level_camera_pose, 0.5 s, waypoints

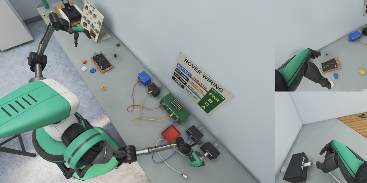R 456 1014 90, 69 71 14, 20 0 -98, 14, tips 14 26 124, 15 68 125, 7 44 72, -10 41 63, -22 40 57. L -363 677 806, 0 100 0, -66 0 -75, 96, tips 15 12 123, 21 -106 124, 4 -106 125, -13 -107 122, -28 -104 102. Base. Camera 1911, 3 86 51, 100 -3 0
R614754272569571514520500402014t500500500i500500500m500500500r500500500l500500500 L409669451500600500434500425096t500500500i500500500m500500500r500500500l500500500 B500500500

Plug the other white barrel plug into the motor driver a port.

R599753267569571486480500402013t501501500m500500501r500500502l501500502
